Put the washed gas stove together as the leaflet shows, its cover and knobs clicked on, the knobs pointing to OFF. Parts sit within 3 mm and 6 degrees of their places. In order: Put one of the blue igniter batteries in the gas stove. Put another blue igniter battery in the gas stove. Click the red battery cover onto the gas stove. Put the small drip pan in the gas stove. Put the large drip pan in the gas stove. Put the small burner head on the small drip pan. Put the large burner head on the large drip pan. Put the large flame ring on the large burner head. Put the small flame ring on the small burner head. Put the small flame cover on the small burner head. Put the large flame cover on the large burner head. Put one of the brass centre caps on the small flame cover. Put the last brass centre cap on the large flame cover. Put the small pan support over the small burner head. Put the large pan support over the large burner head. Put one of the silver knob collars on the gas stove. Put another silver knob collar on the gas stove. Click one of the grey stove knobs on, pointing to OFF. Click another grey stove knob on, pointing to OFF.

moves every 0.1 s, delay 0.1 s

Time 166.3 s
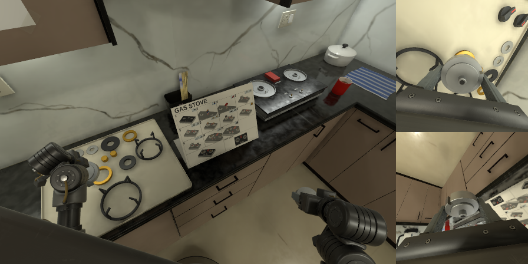C550 R590647305513583554403500524072e571646213 L395662335493595530450470582088e418644257

L561486503510480486500
L562485502508481484500e512502488
L563485501505481483500e507501493
L563486501503481483500e508501497
L561486503505483484500e514502495
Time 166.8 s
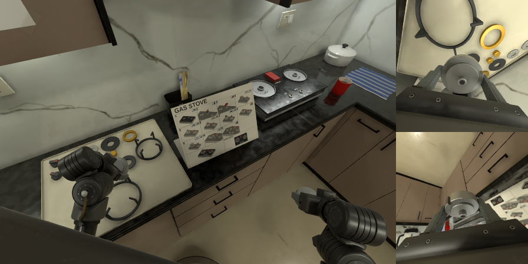C550 R590647305513583554403500524072e571646213 L426655336504590543418478553088e425645249

L559485504508485485500e517502490
L553486502507487486500e512501492
L546488501504488488500e506501499
L536491501501491491500e504501504
L527493502501493493500e504501505
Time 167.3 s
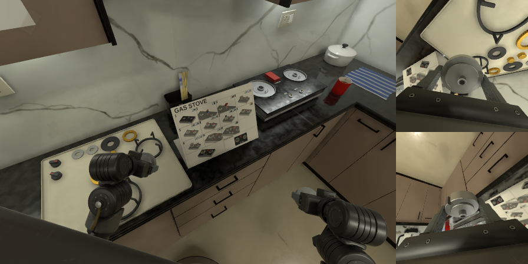C550 R590647305513583554403500524072e571646213 L453649338512584553404495529088e429646247

L515496501e503500503
L506499500500499498500e502500501
Le501500500
hold
B500500499
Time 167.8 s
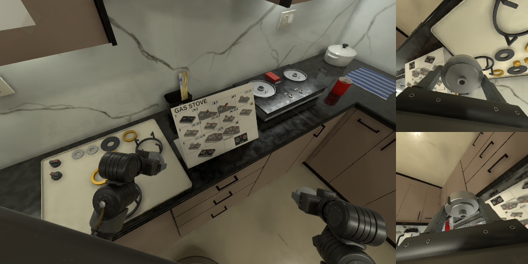C550 R590647305513583554403500524072e571646213 L459648338514583554403501524088e430646248

B500500494
B500500484
B500500471
L501499500 B500500459
R502500499 L502499500 B500500448
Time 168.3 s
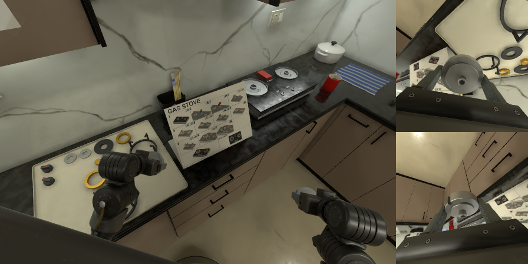C550 R590647305514583554403500524072e571646213 L459648338514583554403500525088e430646248

B500500440
R501499499 B500500432
R500499499 B500500426
B500500422
L501499499 B500500420
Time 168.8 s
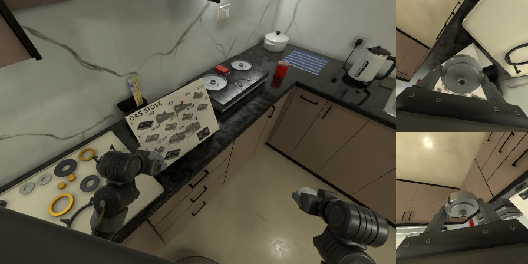C550 R591647305513583554403500524072e571646213 L459648338514583554403500525088e430646248

R500499499 B500500419
B500500421
B500500424
B500500429
B500500436
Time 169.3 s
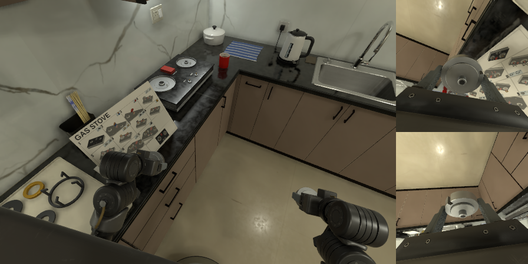C550 R590647305513583554403500524072e571646213 L459648338514583554403500524088e430646248

B500500444
L499499500 B500500453
R499500500 B500500464
B500500476
L499499499 B500500488
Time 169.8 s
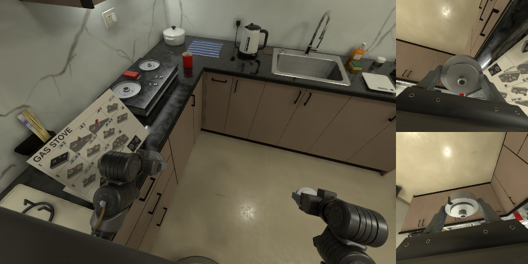C550 R590648305513583554403500524072e571646214 L459648338514583554403500524088e430646248

R499499501 L498499499 B502500497
B505500501
B510500501
B516500501
B522500500
